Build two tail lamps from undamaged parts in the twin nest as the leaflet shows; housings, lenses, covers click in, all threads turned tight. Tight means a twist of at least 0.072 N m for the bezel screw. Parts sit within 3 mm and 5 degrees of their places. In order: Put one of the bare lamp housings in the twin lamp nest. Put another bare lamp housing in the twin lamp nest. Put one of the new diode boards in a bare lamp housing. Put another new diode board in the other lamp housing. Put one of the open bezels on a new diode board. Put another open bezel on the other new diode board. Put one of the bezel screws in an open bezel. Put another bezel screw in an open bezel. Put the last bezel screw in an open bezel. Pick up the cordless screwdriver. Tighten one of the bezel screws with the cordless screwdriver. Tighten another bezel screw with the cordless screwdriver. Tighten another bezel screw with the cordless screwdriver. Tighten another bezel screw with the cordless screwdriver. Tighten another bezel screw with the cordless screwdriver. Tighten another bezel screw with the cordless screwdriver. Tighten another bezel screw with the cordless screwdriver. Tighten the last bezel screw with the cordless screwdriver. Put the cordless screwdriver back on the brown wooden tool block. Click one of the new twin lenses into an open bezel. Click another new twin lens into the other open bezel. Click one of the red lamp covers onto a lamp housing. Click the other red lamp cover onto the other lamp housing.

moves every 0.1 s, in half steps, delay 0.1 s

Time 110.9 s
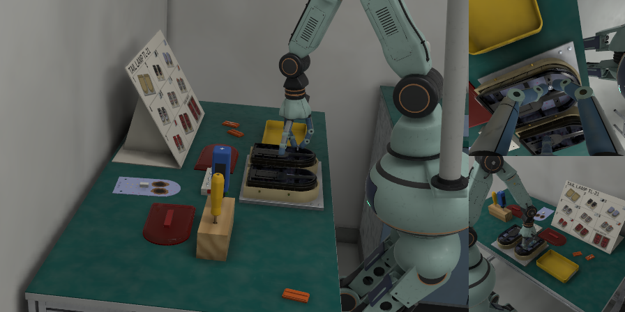C524 R558700724511599499555493417076t500494646i517509649m403556627e585561704

R500502500
hold
R500500500
hold
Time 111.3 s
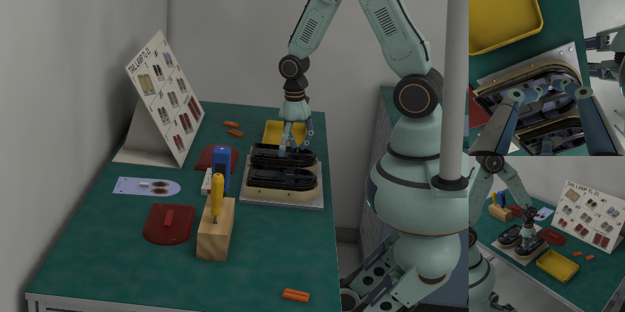C524 R558701724511599499555493417076t500494646i517509649m403556627e585561704

hold
R503502502
R507506504
hold
R501502503
hold
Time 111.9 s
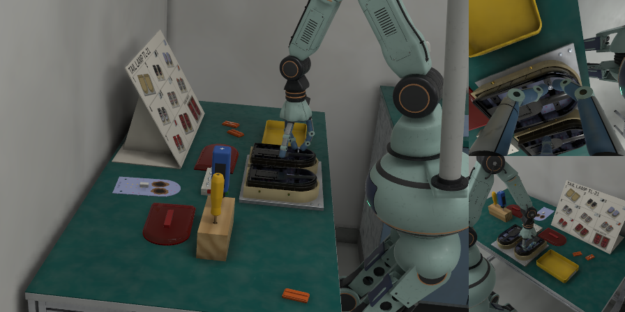C524 R559702724511599499555493417076t500494646i517509649m403556627e584561704

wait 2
R498502499
hold
R497504498
R497506498
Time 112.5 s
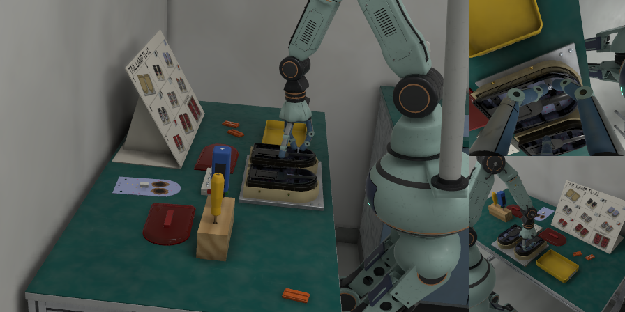C524 R558702724511599499555493417076t500494646i517509649m403556627e584562704

R499506497
R499504497
R499504497
R501504498
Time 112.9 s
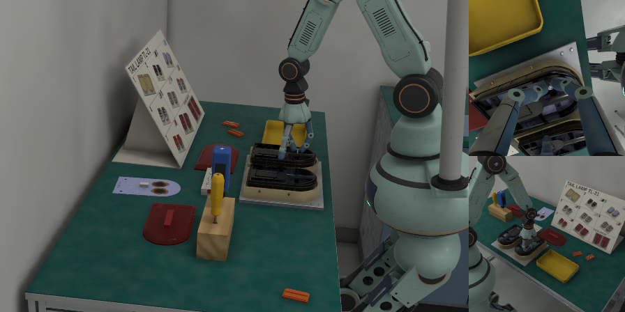C524 R558703724511599499555493417076t500494646i517509649m403556627e583562704

R501504498
R500504500499500502500
hold
R500502500
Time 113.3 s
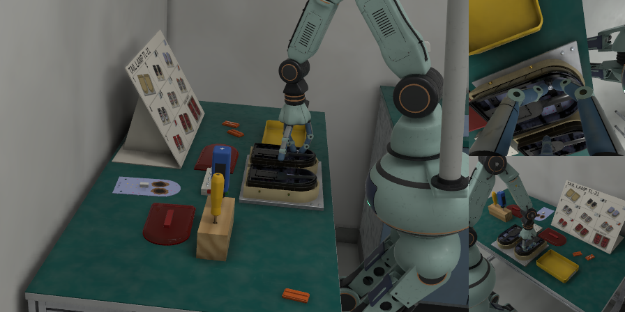C524 R558704723511599498555493417076t500494646i517509649m403556627e582562705

R500502500
hold
hold
hold
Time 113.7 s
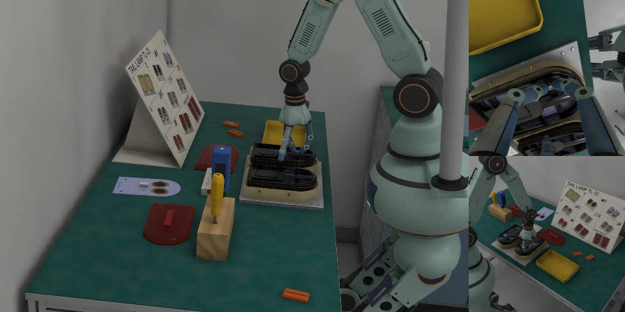C524 R558704723511599498555493417076t500494646i517509649m403556627e582563705

hold
R500502500
R500504500
R500506500
R500506500
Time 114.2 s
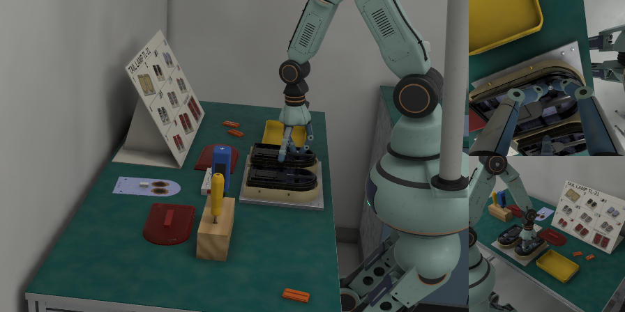C524 R558705723511599498555493417076t500494646i517509649m403556627e582563705

hold
hold
Ri499499500
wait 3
Rt500501499i501500500
hold
hold
Ri501501500
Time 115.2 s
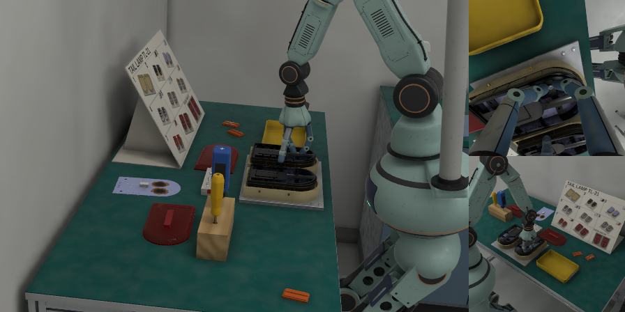C524 R558705723510599498555493417077t500495645i519510650m403556627e581563705

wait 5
R500486500t500502499
R497470498t500503498
R482452488500502500500t500502499
R463446476501506498500t500500499i501501499
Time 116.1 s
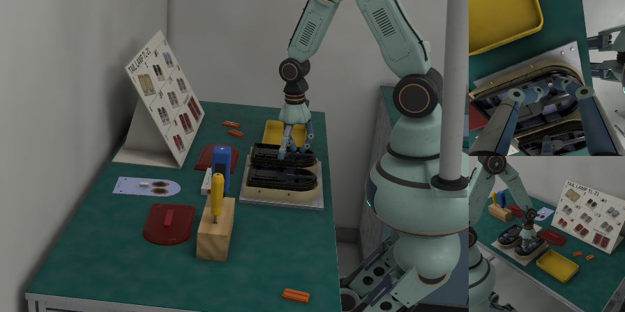C524 R557701723511599498555493417076t500497644i519510650m403556627e585560703

R436458458501512498500t500499501i502501498
R417478444498514499500
R407490437497516498500t500499501i502501498
R407498437498516499500
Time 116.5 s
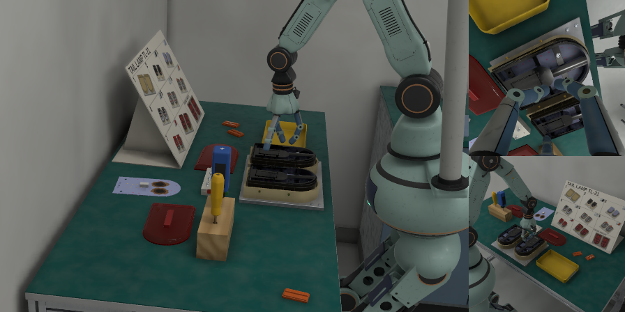C524 R543693713511599498548493412077t500496645i520511648m403556627e583561697

R406502436498516499500i501501499
R407506437498516499500
R406510439498516499500
R408514440497516501500
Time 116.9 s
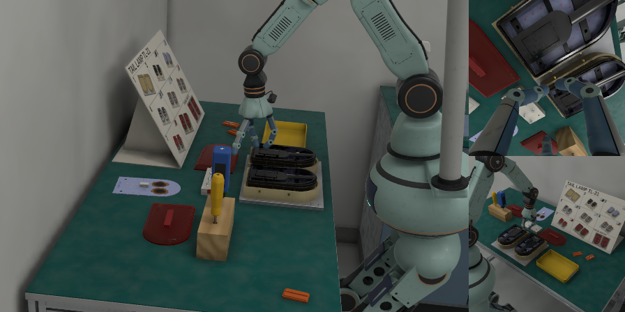C524 R523694699513599497537492407078t500496645i521512647m403556627e571568692

R411522439497516501500
R419532445500514500500
R436544456500510500500
R455550470499508502500
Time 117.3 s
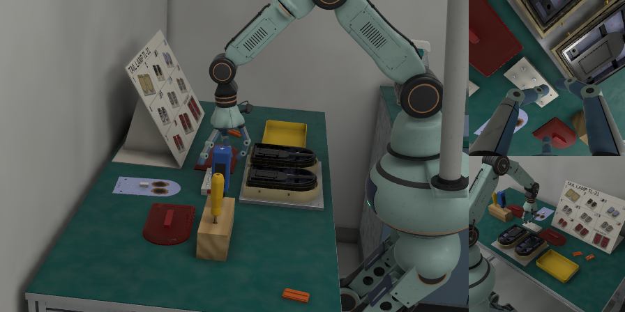C524 R504699687514599495526492404078t500496645i521512647m403556627e559580687

R477542487
R493528496
R498514499
hold
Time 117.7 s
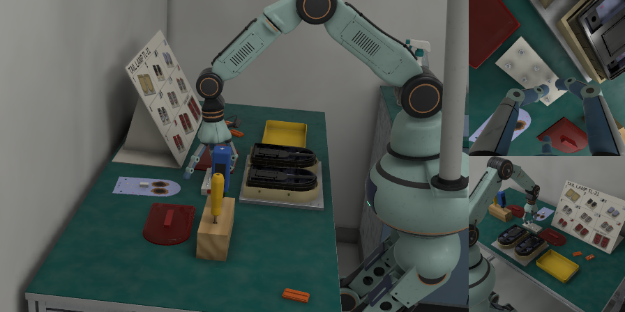C524 R500707684513599494523491403078t500496645i521512647m403556627e555586687

hold
hold
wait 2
R500502500
hold
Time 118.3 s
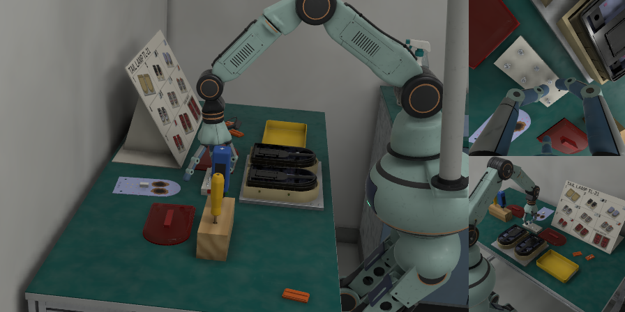C524 R500708684513599494524491403078t500496645i521512647m403556627e555585687

hold
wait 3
R500510500
R502520501
R500522500
